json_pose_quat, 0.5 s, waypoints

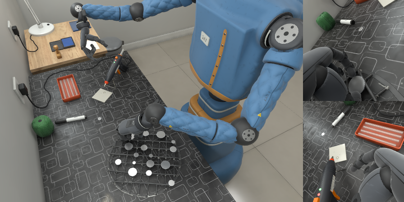R 556 -346 141, -61 53 -59, 78 29 -56, 50, tips 17 1 124, 28 91 125, 6 44 75, -13 40 66. L 585 110 12, 0 0 -100, -82 58 0, 16, tips 19 -23 108, 26 -67 109, 6 -45 65, -13 -42 58. Camera 724 588 749, -30 -62 -73, -90 44 0
{"right": {"position": [0.556, -0.346, 0.141], "rotation": [0.454, -0.596, -0.662, 0.011], "gripper": 0.050, "thumb": [0.017, 0.001, 0.124], "index": [0.028, 0.091, 0.125], "middle": [0.006, 0.044, 0.075], "ring": [-0.013, 0.040, 0.066]}, "left": {"position": [0.585, 0.110, 0.012], "rotation": [0.001, 0.460, -0.888, 0.002], "gripper": 0.016, "thumb": [0.019, -0.023, 0.108], "index": [0.026, -0.067, 0.109], "middle": [0.006, -0.045, 0.065], "ring": [-0.013, -0.042, 0.058]}}

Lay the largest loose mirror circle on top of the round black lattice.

{"right": {"position": [0.557, -0.346, 0.141], "thumb": [0.017, 0.000, 0.123], "index": [0.027, 0.091, 0.125], "middle": [0.006, 0.044, 0.074], "ring": [-0.013, 0.041, 0.066]}, "left": {"position": [0.585, 0.111, 0.013], "gripper": 0.017, "thumb": [0.019, -0.022, 0.108], "index": [0.026, -0.068, 0.109]}}
